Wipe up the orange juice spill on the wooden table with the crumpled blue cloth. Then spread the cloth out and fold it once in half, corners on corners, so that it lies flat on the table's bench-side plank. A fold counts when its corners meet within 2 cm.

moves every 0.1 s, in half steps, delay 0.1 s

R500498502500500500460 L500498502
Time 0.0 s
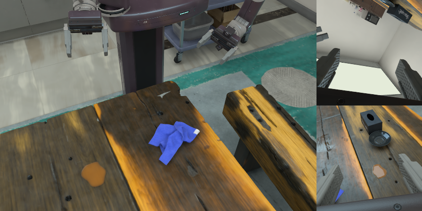C546 R450625422511549414402493483094e454533494 L548653462436507424575528440094e592581501

R518518503502494500460
R548550506504484500460
R566570508504478502480
R570574508504476502500
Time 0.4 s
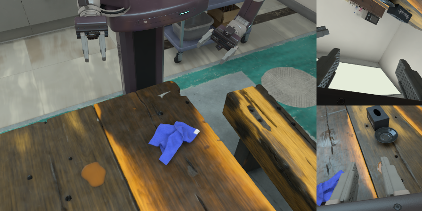C546 R457632422518551416403493476034e453535490 L548653462436507424575528440094e592581501

R572574510506474502500
R572574512506474502500
R572574512506476502500
R572576512506474500500
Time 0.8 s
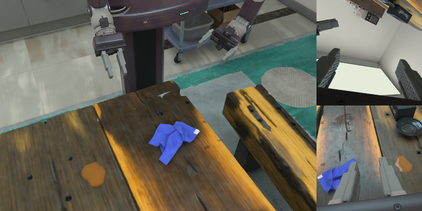C546 R474650423533555423410493457034e456551478 L548653462436507424575528440094e592581501

R570576514506474500500
R571576516506476500500
R571574516506476502500
R570574514506474502500
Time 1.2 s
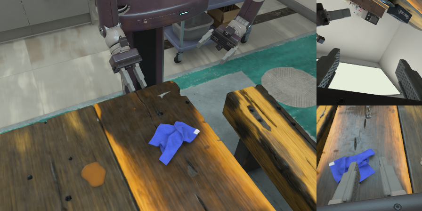C546 R488665425544557431418494443034e461562474 L548653462436507424575528440094e592581501

R568574514506474502500
R568572512506474502500
R568572514506476500500
R568574514506476500500
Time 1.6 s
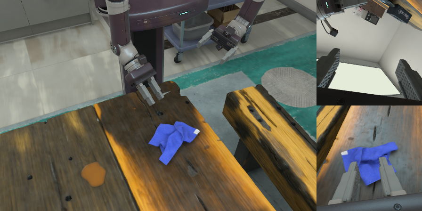C546 R505683427556561444431496427034e471580465 L548653462436507424575528440094e592581501

R564574514506476500500
R558570512504476502500e539566463 Le502500500
R550570512504478502500
R544570513506480500500
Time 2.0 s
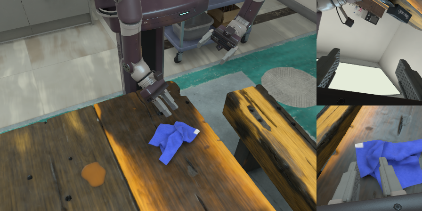C546 R517698429563563455443498418034e478591460 L548653462436507424575528440094e592581501

R532550511504484500500
R512522506
hold
hold
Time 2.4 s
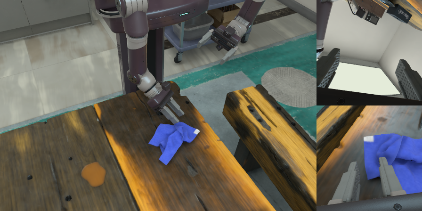C546 R523707430567564462451500413034e482601457 L548653462436507424575528440094e592581501

hold
hold
hold
R500496500
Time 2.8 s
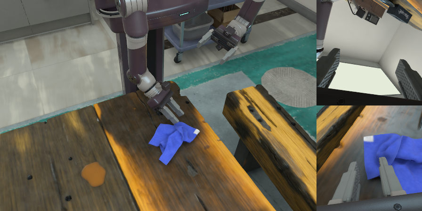C546 R523707430567564462451500413034e482601457 L548653462436507424575528440094e592581501

hold
hold
hold
R500502502
